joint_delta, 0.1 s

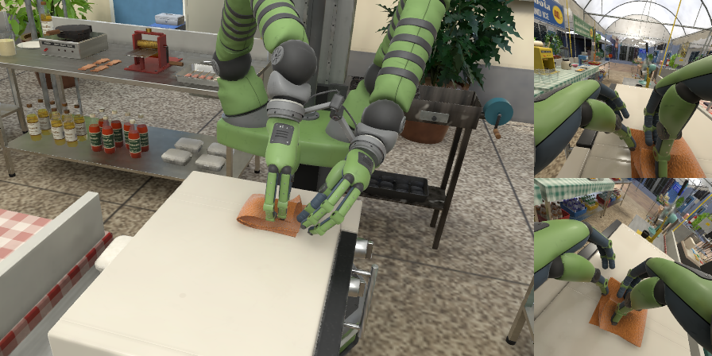R joints -43 52 -20 72 -27 40 45, 725 87 290, -6 0 -100, 100 1 -6, 32, tips 15 19 147, 22 65 142, 6 68 143. L joints -14 32 -15 110 -16 -25 43, 761 140 295, 43 -55 -71, -90 -35 -27, 40, tips 15 -14 146, 23 -68 144, 6 -68 144. Torso joints 502. Camera 1397 217 722, -85 -20 -48, -26 97 5

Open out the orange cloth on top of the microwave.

R498498501504501503500488t500508500i500495500m500495500 L500502499501500499498502t496504499i500500500m500501500
